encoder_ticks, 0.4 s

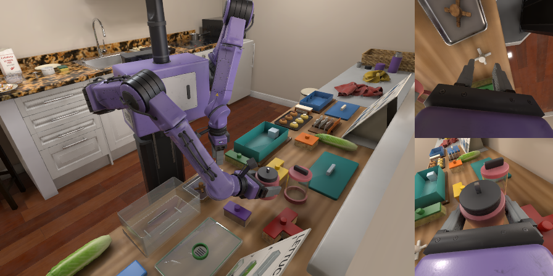R joints 113 -11 20 84 105 -57 46, 512 130 94, 5 92 -38, 100 -5 0, 83. L joints 150 -3 35 140 -40 -23 153, 282 89 78, -1 0 -100, -95 33 1, 42. Torso joints 722. Base. Camera 919 -370 652, -72 47 -52, 56 83 -3
3336,1928,2273,3007,3246,1403,2569,83,3757,2011,2447,3638,1591,1790,3794,42,722,0,0,2048

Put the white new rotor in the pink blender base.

3337,1930,2273,3009,3247,1401,2567,64,3719,1984,2433,3621,1522,1819,3843,42,722,0,0,2048
